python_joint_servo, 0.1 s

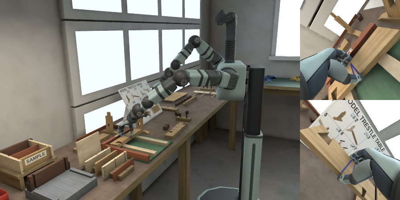R joints 139 -7 32 102 39 -5 26, 551 -78 195, 1 1 -100, 95 -31 0, 49, tips 13 9 105, 18 70 106, 4 70 105, -10 70 102. L joints 105 33 15 60 -7 -19 -50, 650 357 59, 2 0 -100, -94 34 -2, 50, tips 14 -9 105, 17 -72 105, 4 -71 105, -10 -67 102. Torso joints 798. Base. Camera 179 1712 642, 22 -94 -25, -97 -22 -4
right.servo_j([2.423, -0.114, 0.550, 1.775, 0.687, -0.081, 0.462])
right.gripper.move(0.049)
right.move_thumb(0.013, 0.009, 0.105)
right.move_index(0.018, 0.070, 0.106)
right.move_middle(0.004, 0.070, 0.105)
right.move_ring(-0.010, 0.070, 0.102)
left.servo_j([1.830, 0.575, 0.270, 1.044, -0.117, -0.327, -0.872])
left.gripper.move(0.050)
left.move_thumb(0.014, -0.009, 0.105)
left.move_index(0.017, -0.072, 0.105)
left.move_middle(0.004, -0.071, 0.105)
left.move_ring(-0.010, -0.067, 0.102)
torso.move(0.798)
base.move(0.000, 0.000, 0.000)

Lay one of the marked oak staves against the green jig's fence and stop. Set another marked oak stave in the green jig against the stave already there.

right.servo_j([2.422, -0.116, 0.550, 1.769, 0.688, -0.086, 0.460])
right.gripper.move(0.035)
right.move_thumb(0.015, 0.042, 0.097)
right.move_index(0.017, 0.051, 0.103)
right.move_middle(0.003, 0.060, 0.103)
right.move_ring(-0.010, 0.066, 0.102)
left.servo_j([1.821, 0.577, 0.270, 1.034, -0.117, -0.335, -0.870])
left.gripper.move(0.051)
left.move_thumb(0.013, -0.009, 0.105)
left.move_middle(0.003, -0.072, 0.105)
left.move_ring(-0.010, -0.068, 0.101)
